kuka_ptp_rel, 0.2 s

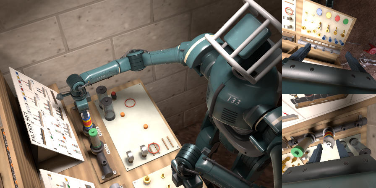R joints 55 44 -39 63 -123 99 14, 548 -420 203, 0 0 -100, -14 -99 0, 44. L joints 113 50 -94 111 109 -97 62, 406 199 413, 0 0 -100, 0 100 0, 110. Torso joints 488. Base. Camera 721 586 1530, -27 -57 -78, -88 48 -5

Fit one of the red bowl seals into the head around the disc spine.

R: PTP_REL {A1 0.24, A2 2.43, A3 1.01, A4 5.78, A5 2.10, A6 2.48, A7 -0.22}
L: PTP_REL {A1 0.02, A2 -0.08, A3 0.01, A4 -0.03, A5 0.02, A6 -0.02, A7 0.05}
